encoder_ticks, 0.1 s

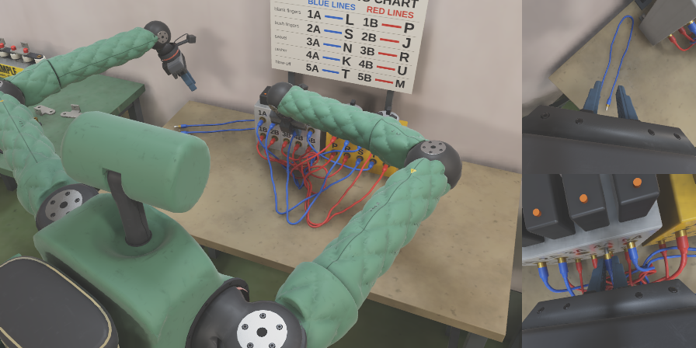R joints 95 7 -98 88 66 -72 73, 836 243 120, 48 12 -87, 25 -97 0, 12. L joints 104 78 -101 92 104 -70 -29, 784 635 180, 32 -27 -91, -64 -76 0, 27. Torso joints 628. Base. Camera -256 -527 1076, 58 49 -65, 62 -78 -3
3125,2127,937,3052,2800,1225,2876,12,3231,2940,898,3096,3233,1254,1723,27,628,0,0,2048

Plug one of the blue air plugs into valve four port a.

3123,2125,938,3042,2800,1229,2869,0,3230,2940,898,3095,3234,1254,1723,27,628,0,0,2048
